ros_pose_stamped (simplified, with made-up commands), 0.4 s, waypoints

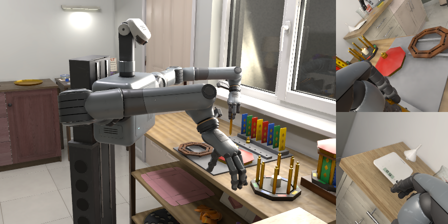R 500 -328 227, 0 0 -100, 85 -53 0, 96, tips 17 -13 122, 29 106 123, 6 107 125, -18 107 121. L 407 587 143, 0 0 -100, -22 98 0, 3, tips 17 -34 124, 24 -53 125, 6 -55 125, -13 -40 60. Base. Camera 601 -1248 665, -28 92 -27, 96 29 2
right_pose: {position: {x: 0.4997, y: -0.3283, z: 0.2268}, orientation: {x: -0.874, y: -0.487, z: -0.002, w: 0.001}}
right_gripper: {position: 0.0960}
right_thumb: {thumb_x: 0.0169, thumb_y: -0.0127, thumb_z: 0.1219}
right_index: {index_x: 0.0291, index_y: 0.1060, index_z: 0.1235}
right_middle: {middle_x: 0.0056, middle_y: 0.1070, middle_z: 0.1246}
right_ring: {ring_x: -0.0180, ring_y: 0.1068, ring_z: 0.1211}
left_pose: {position: {x: 0.4074, y: 0.5875, z: 0.1427}, orientation: {x: -0.110, y: 0.994, z: -0.002, w: 0.001}}
left_gripper: {position: 0.0028}
left_thumb: {thumb_x: 0.0168, thumb_y: -0.0344, thumb_z: 0.1237}
left_index: {index_x: 0.0240, index_y: -0.0527, index_z: 0.1252}
left_middle: {middle_x: 0.0056, middle_y: -0.0548, middle_z: 0.1248}
left_ring: {ring_x: -0.0133, ring_y: -0.0403, ring_z: 0.0595}
base: {forward: 0.0000, left: 0.0000, turn_left: 0.000}

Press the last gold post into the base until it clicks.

right_pose: {position: {x: 0.4996, y: -0.3286, z: 0.2268}, orientation: {x: -0.874, y: -0.487, z: -0.002, w: 0.001}}
left_pose: {position: {x: 0.4153, y: 0.5701, z: 0.1499}, orientation: {x: -0.096, y: 0.995, z: -0.002, w: 0.001}}
left_gripper: {position: 0.0000}
left_thumb: {thumb_x: 0.0188, thumb_y: -0.0505, thumb_z: 0.1177}
left_index: {index_x: 0.0231, index_y: -0.0439, index_z: 0.1219}
left_middle: {middle_x: 0.0056, middle_y: -0.0464, middle_z: 0.1208}
left_ring: {ring_x: -0.0132, ring_y: -0.0413, ring_z: 0.0573}
